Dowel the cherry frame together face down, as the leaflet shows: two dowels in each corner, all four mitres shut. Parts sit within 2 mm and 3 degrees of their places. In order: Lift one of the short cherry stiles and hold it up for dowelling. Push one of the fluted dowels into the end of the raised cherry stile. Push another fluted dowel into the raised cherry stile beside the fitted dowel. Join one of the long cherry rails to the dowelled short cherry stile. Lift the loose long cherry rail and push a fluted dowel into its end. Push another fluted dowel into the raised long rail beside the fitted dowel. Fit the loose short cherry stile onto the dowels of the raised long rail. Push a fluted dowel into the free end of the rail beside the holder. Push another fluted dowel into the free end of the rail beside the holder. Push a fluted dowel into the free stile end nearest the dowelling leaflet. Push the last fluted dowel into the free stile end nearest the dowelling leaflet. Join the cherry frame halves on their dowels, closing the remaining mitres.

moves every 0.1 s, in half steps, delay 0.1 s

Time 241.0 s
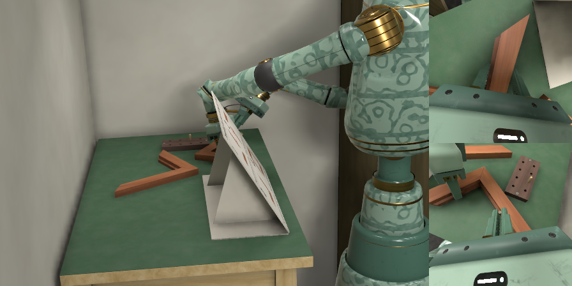C520 R510677785434569471438471573007e615657785 L504692747523596487451500413044e534613701

R542502462526460515500
R533502466526460515500
R531502467527458517500
R533502461531452521500
R533502455535446526500
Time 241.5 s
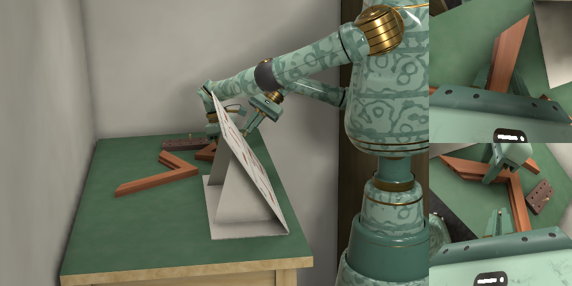C520 R519678775435568464424444533007e625659791 L504692747523596487451500413044e534613701

R526502460532450523500
R519502470526460519500
R514502472524464520500
R514502468527460523500
R516502456536448532500
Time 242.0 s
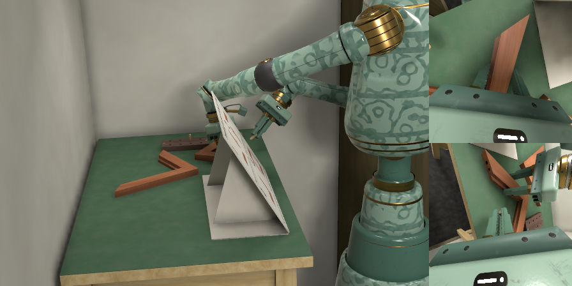C520 R524679766437565458432428489007e629659797 L504692747523596487451500413044e534613701

R517504444542436541500
R518506437545432544500
R516508436546432545500
R515506439542436545500
R512506447537444539500
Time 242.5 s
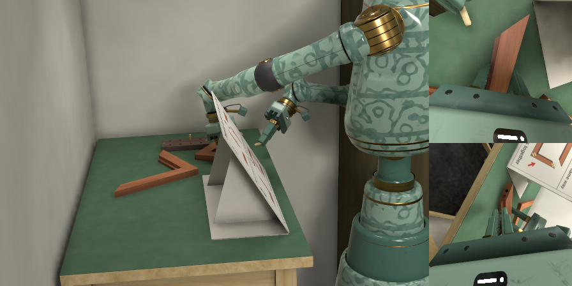C520 R528680750441561448486428432007e628657807 L504692747523596487451500413044e534613701

R509504461527458527500
R507502475517472519500
R503502488508486509500
hold
hold
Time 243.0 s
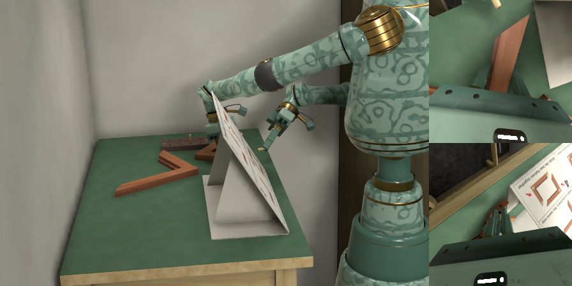C520 R530682743444560442520442421007e623655811 L504692747523596487451500413044e534613701

hold
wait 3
R499516487
R497530477
R496530476
R496524480
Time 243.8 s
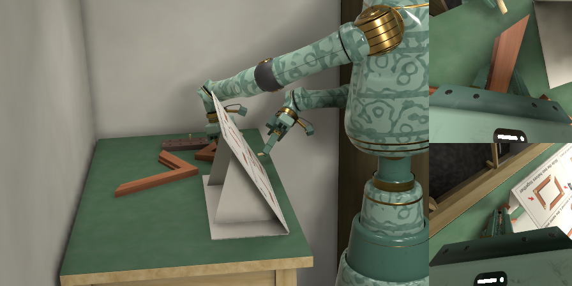C520 R529686740445560442519442421007e622656809 L504692747523596487451500413044e534613701

R495514489
hold
hold
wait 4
R500500500
R495500498
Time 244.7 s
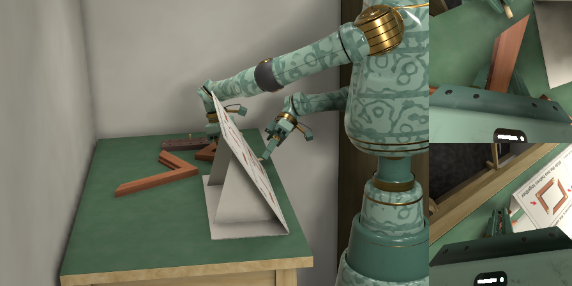C520 R529688738444560443519442421007e621656806 L504692747523596487451500413044e534613701

R491500495
R491500495
R492500497
R494500496
R494500496
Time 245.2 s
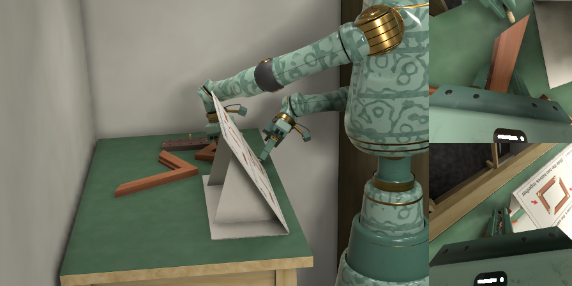C520 R526689737444560443519442421007e620656805 L504692747523596487451500413044e534613701

R495500498
R493500499
R493500499
R490500498
R489500496
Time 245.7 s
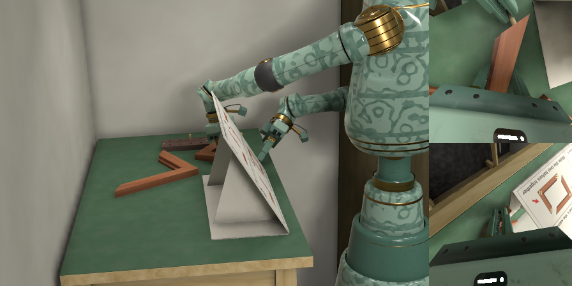C520 R524689737444560442519442421007e618656804 L504692747523596487451500413044e534613701

R489500496
R492500497
R495500498
R495498498
R502498499 L502498499500500500500
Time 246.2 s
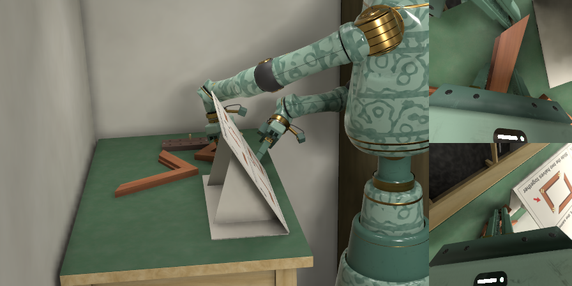C520 R522689736445560442519442421007e615655803 L503692747523597487450500413044e534613701

R503498501
hold
hold
hold
hold
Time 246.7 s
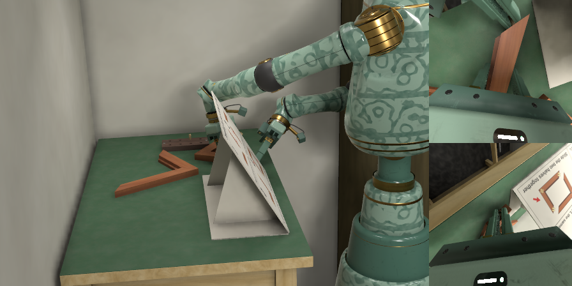C520 R522689736445560442519442421007e616655803 L503692746523596487450500413044e534613701

hold
hold
R498500501
R497500499
R496498500
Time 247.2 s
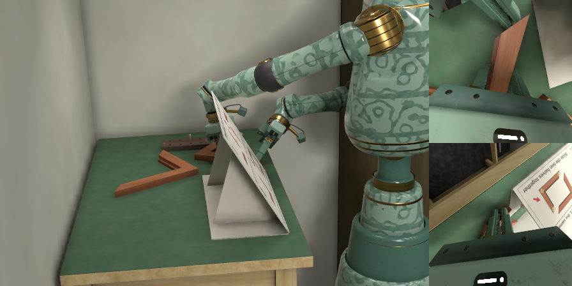C520 R522689736445560442519442421007e616655803 L503692746523597487450500413044e534613701

R496498500
L503500501
hold
R497498499
hold
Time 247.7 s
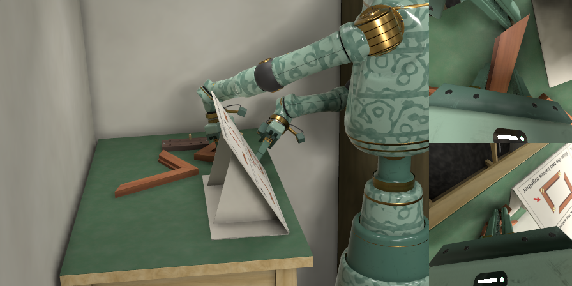C520 R522689736445560442519442421007e615655803 L503692746523597487450500413044e534613702

R497498499500500500510
R498498501501500502507
hold
hold
hold
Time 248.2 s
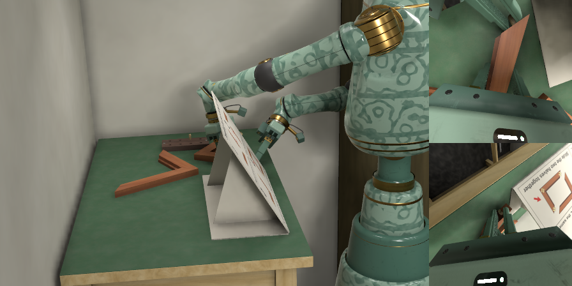C520 R522689736445560443520443421014e615655803 L503692746522597487450500413044e534613701

hold
R511486510
R524474525497504497509
R519472540488516488500
R506474550479532477500
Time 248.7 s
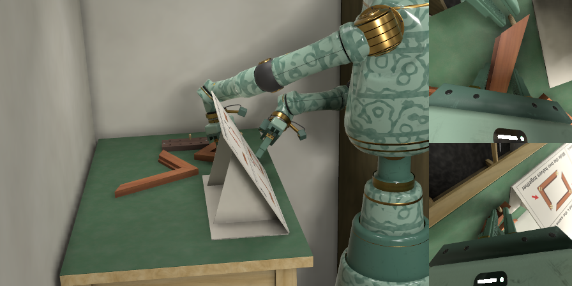C520 R524686738444560443518442421022e617655806 L503692746523597487450500413044e534613701

R494482557468550466500
R491488563459562457500
R487492565453568453500
R484492564453570453500
R482494558455566456500
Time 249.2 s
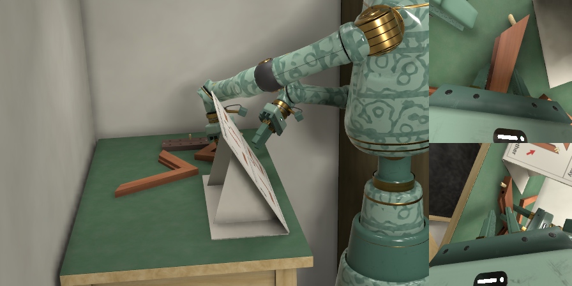C520 R523682754440562450464423448023e625657803 L503692747523597487450500413044e534613701

R480496550460560463500
R482496538468548472500
R487496530476538480500
R484496529477538482500
R479496531473542479500
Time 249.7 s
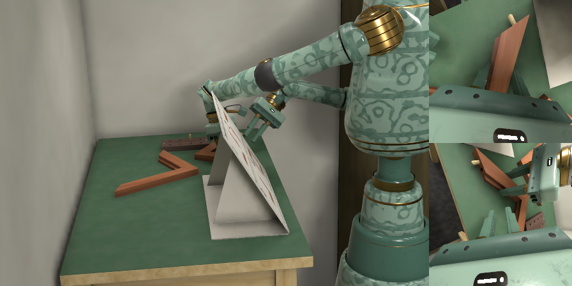C520 R518680767437566459427432503023e624659794 L503692747523597487451500413044e534613701

R469496540467550475500
R465496544465554474500
R466496537470546481500
R470498531476536484500
R462496534474538485500e461488495
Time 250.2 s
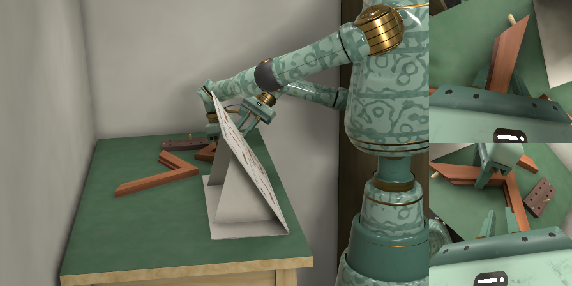C520 R510680777435568467427456552023e617657786 L503692747523597487451500413044e534613701

R450496541471544484500e452484499
R445496544474542485500e445478498
R439496540477536486500
R433498536480532489500
R422498532482528493500
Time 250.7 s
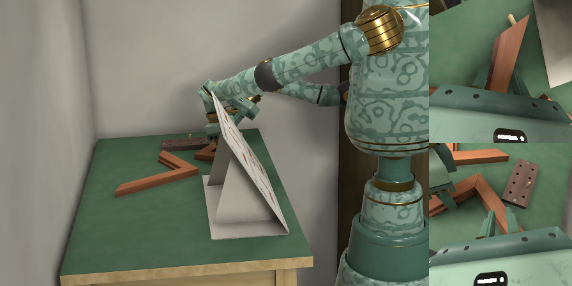C520 R497679788434570473447483583023e603652785 L503692747523597487450500413044e534613701

R407500528484526494500
R397502523487522495500
R413500516492516497500
R441498510497510497500
R472498506
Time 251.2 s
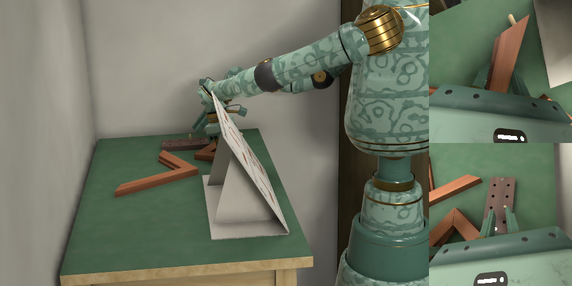C520 R473680795433571477466499594023e580635791 L503692747522597487450500413044e534613701

R493498503501502502500
hold
L502498499
hold
hold
hold
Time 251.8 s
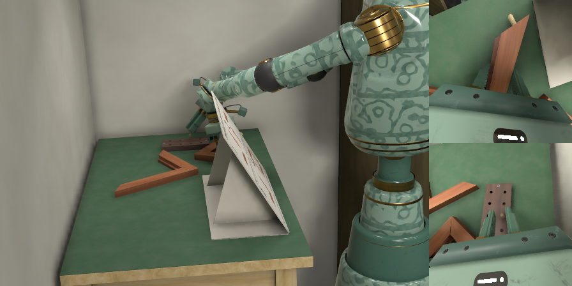C520 R469680795433571478469500595023e576631793 L503692747523597487450500413044e534613701

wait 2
R503510501
R505522502
R503526503
R503522501
R503512501
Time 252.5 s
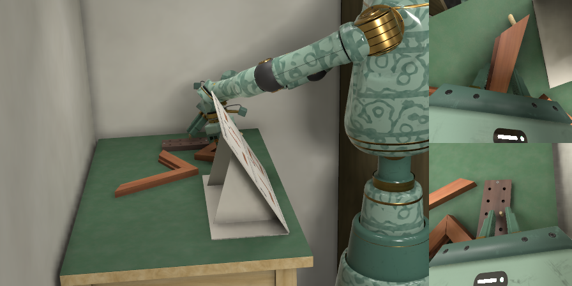C520 R469684796433571478469500595023e576630794 L503692747523597487450500413044e534613701

hold
hold
R500498500500500500478
hold
hold
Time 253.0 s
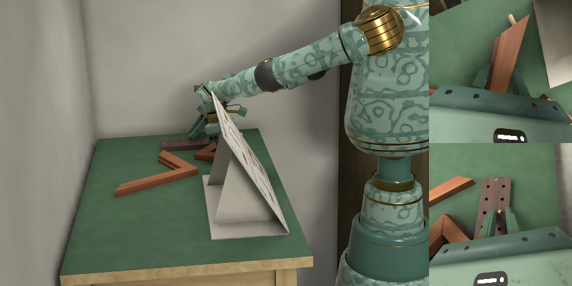C520 R470685796433571478469500595008e576630794 L503692747523597487450500413044e534613701

hold
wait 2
R502486499
R502472499
R500470500
R504474500
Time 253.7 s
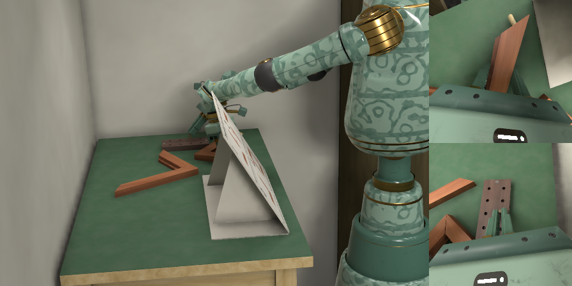C520 R470682796433571478469500595007e577631793 L503692747523597487450500413044e534613701

R527482497503496501500
R557490495506492504500e558562483
R588494492511484506500e584578478
R610494487514476507500e596576475
R600498480516474506500e588560481
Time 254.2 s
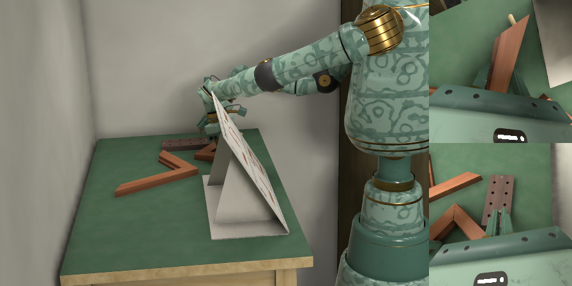C520 R481678795433570478463494593007e588643789 L503692747523597487450500413044e534613701

R581500475518472507500
R571502467522466510500
R568502461525460513500
R559502461529456516500
R549502463529456516500
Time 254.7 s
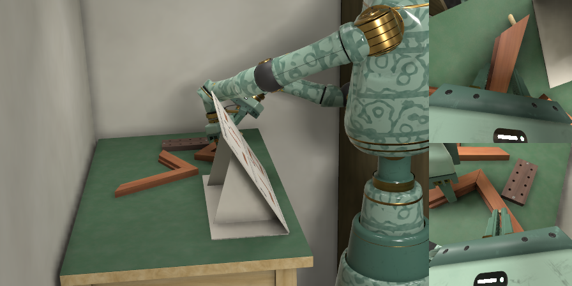C520 R504678788434569472440473575007e609655786 L503692747523597487450500413044e534613701

R540504467526460515500
R534504468524460516500
R534502463531452521500
R536502458537446525500
R533504461535450524500
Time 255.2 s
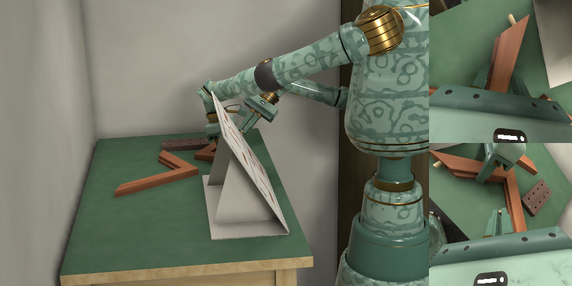C520 R515679778435568465424445536007e621658791 L503692747523597487450500413044e534613701

R525502467529456520500
R518502472524462520500
R514502472524462520500
R518504462532452528500
R520504450540440537500
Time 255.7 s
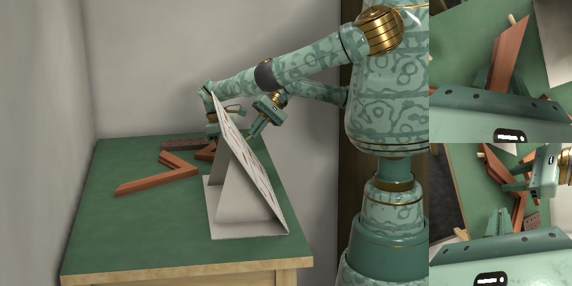C520 R521680768438565457435426482007e627658801 L503692747523597487450500413044e534613701

R520506441545432544500
R517508438546430545500
R514508437546432545500
R513508440541438543500
R511516445530452535500
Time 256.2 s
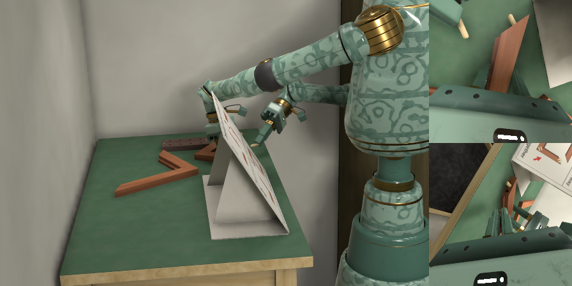C520 R526682753441561447489430430007e625656808 L503692747523597487451500413044e534613701

R508526453521468523500
R501528462512482512500
R495526474
R494516487
hold
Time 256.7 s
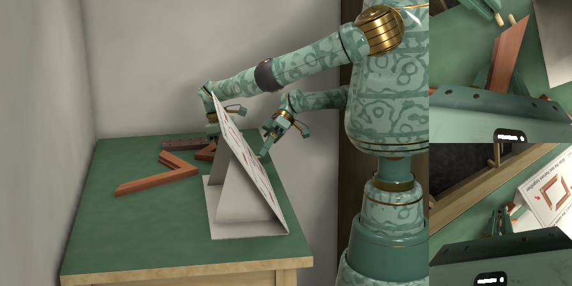C520 R526688742445560443522444420007e621656807 L503692747523597487450500413044e534613701

hold
hold
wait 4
R499498498
R495498498
R492500497
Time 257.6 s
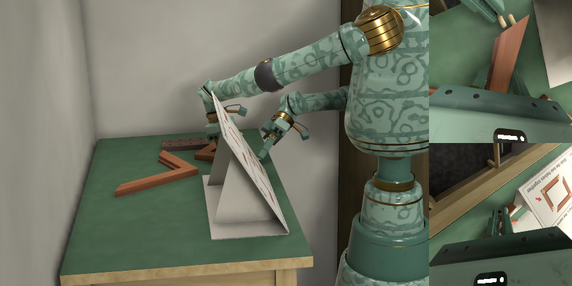C520 R526689741445560443522444420007e621656806 L503692747523597487450500413044e534613701

R494500496
R495498498
R495498498
R494498496
R492500497
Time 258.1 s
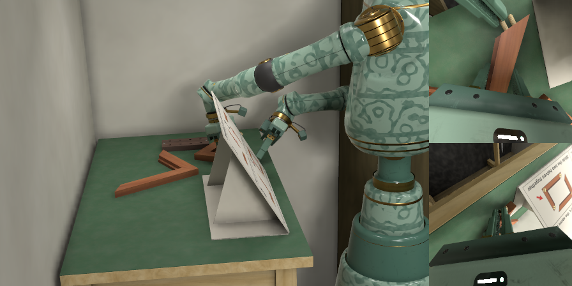C520 R524689741445560443522444420007e618656805 L503692746523597487450500413044e534613701

R490500498
R490500498
R492500497
R492500497
R492498497
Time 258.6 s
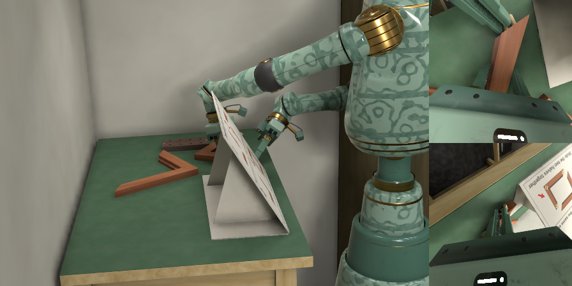C520 R521689740445560443522444420007e616655805 L503692746523597487450500413044e534613701

hold
R497498499
R502498499 L502500499500500500500
hold
hold
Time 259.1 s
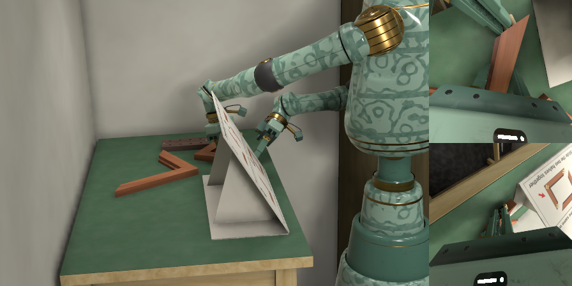C520 R521689740445561443522444420007e616655804 L503692746522597487450500413044e534613701

R500498500
hold
hold
R500498500500500500510
R500498500498500501507
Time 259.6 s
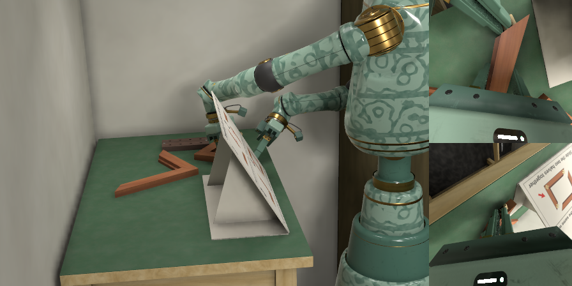C520 R521689740445561443522444420017e616655804 L503692746522597487450500413044e534613701

hold
hold
hold
hold
R513490510
R524480520
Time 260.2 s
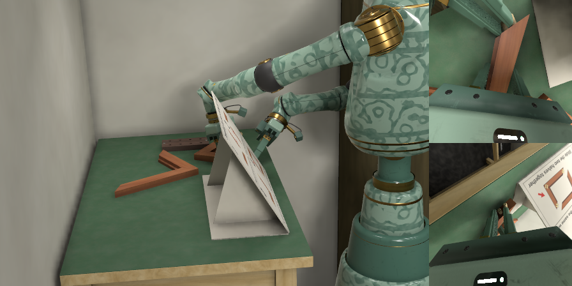C520 R521689740445560442522443421014e616655804 L503692746522597487450500413044e534613701

R522476525
R513476520
R507484512 L503500501501500502500
L503502501
L503504501503498503500
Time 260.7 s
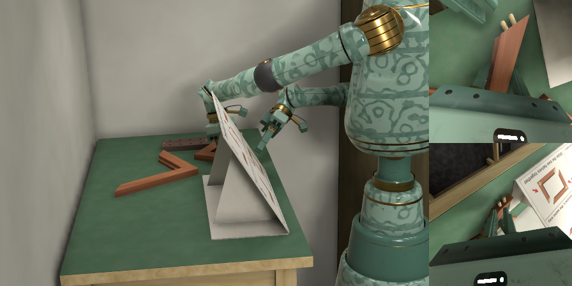C520 R525683745445560442522443420014e620655810 L503692746521597487450500413044e534613700

L504504500503498503500
L504502498501500502500
hold
R500498500
hold
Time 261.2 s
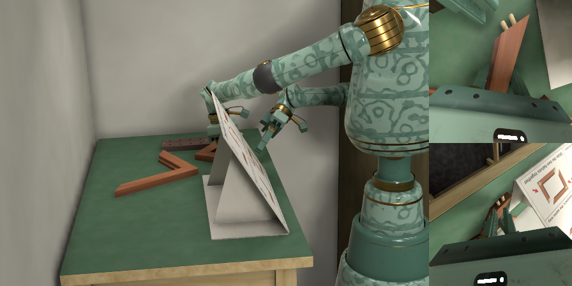C520 R525683745445560442522443421014e620655810 L504693747520597489451500413044e533614698

hold
hold
L500500500500500500516
hold
hold
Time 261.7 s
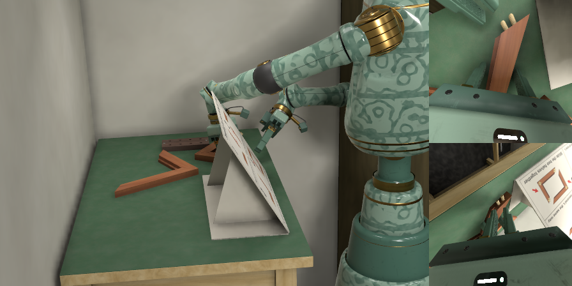C520 R525683745445560442522443421014e620655810 L504693747520597489451500413060e533614698

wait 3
Re507506486
Re516514462
Re521518447
Re522516440 L502498499
R500500500502502499500e516510452
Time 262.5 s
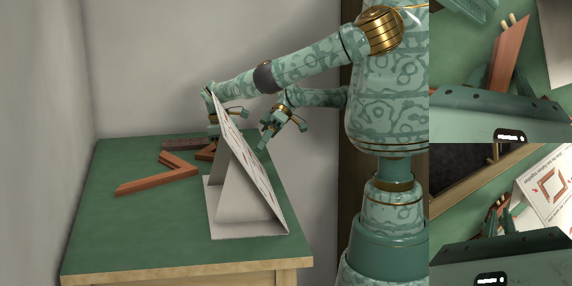C520 R525683745445560442522443421014e623657803 L504693747520597489451500413060e533614698

Re507504477
hold
hold
hold
R501498502500500500540 L500496500
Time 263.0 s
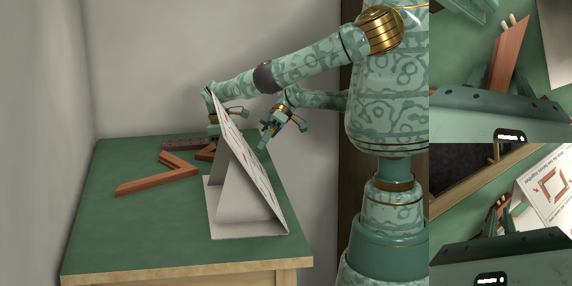C520 R525683745444560443521444420014e625658797 L504693747520597489451500413060e533614698

R492492521500500500540 L500482500
R480484544500500500540 L500466500
R468474571500500500514 L500462500
R459466592 L502464499
R457464597 L502452499
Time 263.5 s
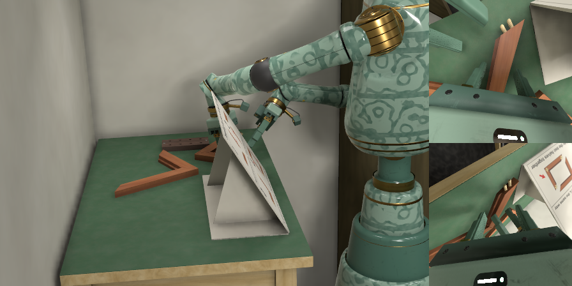C520 R520679757444560443521444420063e621657803 L504687747519597489451500413060e531611695

R458466593 L500438500500502500503
R468472571e471478534 L497424499502516499500
R480480548 L497418497506536499500
R491490524 L491430495513560499500
R497496508500500500500 L489448494515582500500
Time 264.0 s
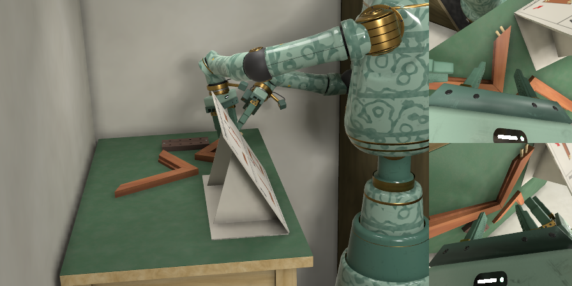C520 R511672776444560443521444420063e613651816 L503668746517598489435503424063e526603689

L487456495515594500500
L485454496515596500500
L485454496513598501500
L487454495512598503500
L487454495512598503500
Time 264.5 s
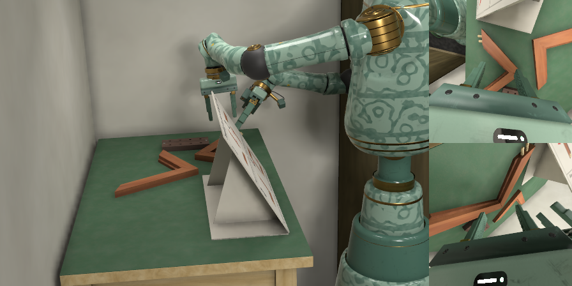C520 R511672776444560443521444420063e613650816 L499656745508599493400509503063e524600684

L485454496511596504500
L488458497509588505500
L490464498509578505500
L492474497506558504500
L495482498503538501500
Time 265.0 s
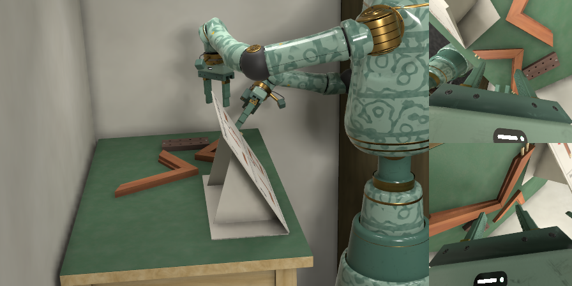C520 R511672776444560443521444420063e613650816 L495645744501600499433501575063e524599679

L498492501500518500500
L501498502500506500500
hold
hold
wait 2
B501501500
